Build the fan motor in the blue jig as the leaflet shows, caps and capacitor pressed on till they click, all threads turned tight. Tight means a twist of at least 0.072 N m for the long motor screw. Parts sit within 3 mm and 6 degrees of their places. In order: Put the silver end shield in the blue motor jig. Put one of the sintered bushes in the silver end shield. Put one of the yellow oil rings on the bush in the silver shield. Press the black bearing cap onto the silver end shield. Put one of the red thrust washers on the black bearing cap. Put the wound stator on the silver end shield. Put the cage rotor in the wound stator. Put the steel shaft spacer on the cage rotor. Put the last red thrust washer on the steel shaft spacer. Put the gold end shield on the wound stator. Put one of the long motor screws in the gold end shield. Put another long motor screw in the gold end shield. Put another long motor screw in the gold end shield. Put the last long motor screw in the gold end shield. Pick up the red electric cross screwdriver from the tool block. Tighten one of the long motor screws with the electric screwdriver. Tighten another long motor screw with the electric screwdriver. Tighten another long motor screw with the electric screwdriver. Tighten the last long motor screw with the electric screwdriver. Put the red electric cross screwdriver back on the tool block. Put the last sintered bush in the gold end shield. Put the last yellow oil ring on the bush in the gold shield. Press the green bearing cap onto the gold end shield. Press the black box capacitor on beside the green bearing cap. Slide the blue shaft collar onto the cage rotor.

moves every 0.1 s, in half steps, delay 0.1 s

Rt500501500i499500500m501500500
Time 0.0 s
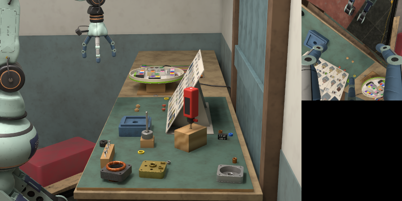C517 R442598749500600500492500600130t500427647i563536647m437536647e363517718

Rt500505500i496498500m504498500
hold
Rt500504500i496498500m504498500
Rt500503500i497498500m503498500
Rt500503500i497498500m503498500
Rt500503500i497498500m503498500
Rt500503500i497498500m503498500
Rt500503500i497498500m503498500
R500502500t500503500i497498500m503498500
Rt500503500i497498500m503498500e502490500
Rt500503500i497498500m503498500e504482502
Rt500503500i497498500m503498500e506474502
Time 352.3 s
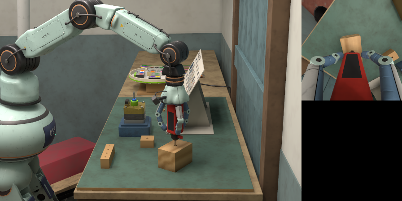C517 R520634617500600500476500597049t500469647i530517647m472516647e447542654

Rt500501500i499500500m504497500
Rt500501500i499499500m501499500
Rt500518493i477486490m522487490
Rt500535481i459476472m539478472
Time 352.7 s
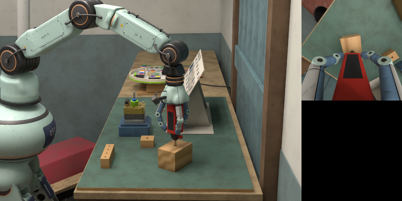C517 R520634617500600500476500597044t500471647i528517647m475514647e447542654

Rt500545469i450470454m548472454
R503498506t500543470
R505494514t500542471i452470456m546474456
R508492523m545474457
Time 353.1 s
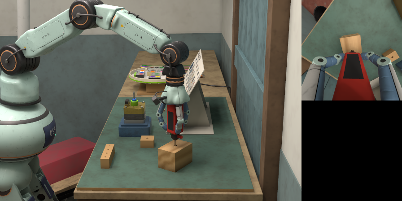C517 R520634618500600500476500597039t500474646i526517646m478513645e447541655

R513494531
R517496540i453469456
R518498546
R518498548
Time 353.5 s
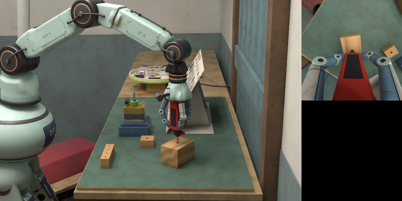C517 R524633626500600500476500597039t500474646i526517646m478513645e449541659

R518498546
R520498546
R518498546
R518498548
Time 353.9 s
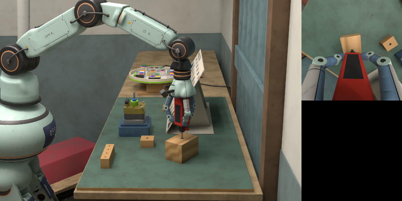C517 R528633636500600499476500597039t500473646i526517646m478513645e450541664

R518498548
R518498548
R518498546
R518498546
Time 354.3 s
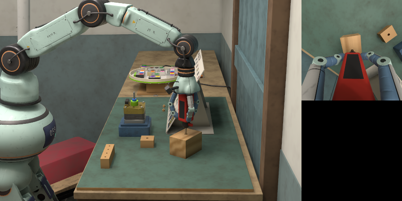C517 R532633646500600499476500597039t500473646i526517646m478513645e452542668

R518498544
R517498538i453468456m546475457
R513498533
R510500527
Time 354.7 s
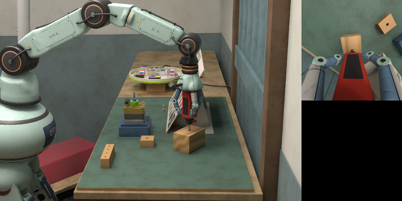C517 R535633655500600499476501597039t500473646i526516646m478513645e454543672

R508500521
R505502512
R502502504
hold
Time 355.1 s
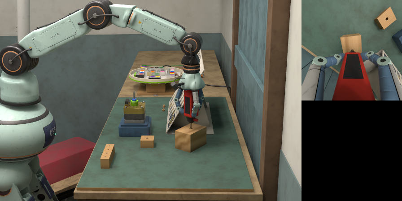C517 R536634658500600499476501597039t500473646i527516646m478513645e455544674

hold
hold
hold
Ri453468455m545474457
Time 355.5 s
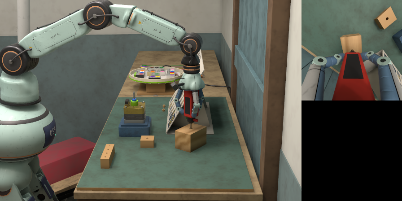C517 R536634657500600500476500597039t500473646i527516646m478513645e455544674

hold
hold
hold
hold
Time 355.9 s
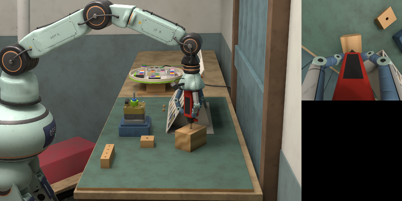C517 R536634657500600500476500597039t500473646i527516646m478513645e455544674

hold
R498496500
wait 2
Rm545475458
Rt500534481i460474470m537479472
Rt500512496i484489494m515492494
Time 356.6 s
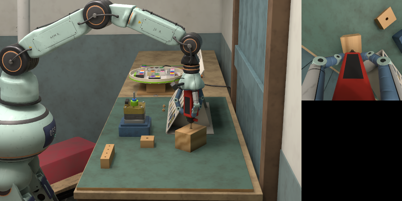C517 R536634657500600500476500597040t500473646i527516646m478513646e455544674

Rt500499500i501500500m499500500
Rt500497500i502501500m498501500
R500496500t500496500i503502500m496502500
R500482500t500490500i507504500m490506500
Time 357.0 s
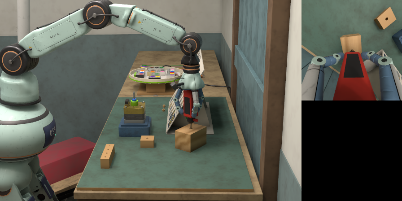C517 R536633657500600500476500597047t500469646i529518647m475515646e455544674

R500466500t500490500i508503500
R500450500t500494500i504501500m493504500
R500436500i500499500m497501500
R500418500
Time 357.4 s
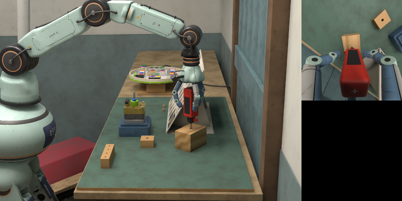C517 R536623657500600500476500597063t500461646i535520647m467520646e453540674

R498410500
R494416499
R482430496
R453444486
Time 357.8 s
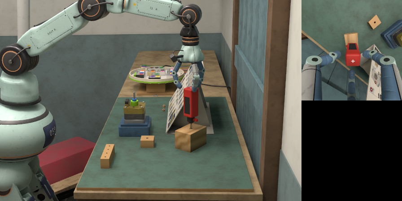C517 R535605657500600500476500597062t500461646i534520647m466519646e449535674

R422456477
R402464474
R400472473
R412480476
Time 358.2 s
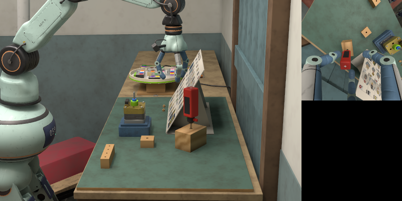C517 R515597652500600500476500597062t500461646i534520647m466519646e433516675

R427486480
R449492486
R469496491
R486498497
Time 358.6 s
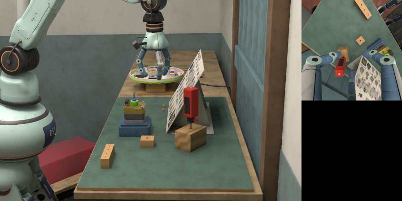C517 R503595648500600500476500597062t500461646i534520647m466519646e424509675

hold
hold
hold
hold
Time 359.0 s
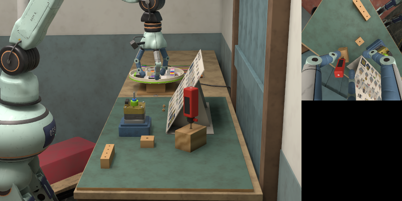C517 R503595648500600500476500597062t500461646i534520647m466519646e423509675

hold
R502502498
hold
hold
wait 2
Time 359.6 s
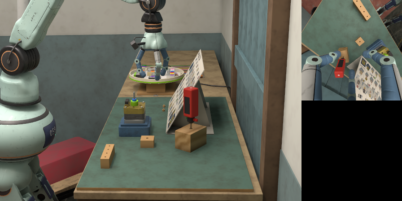C517 R503595648500600500476500597062t500461646i534520647m466519646e424509675

hold
hold
hold
hold
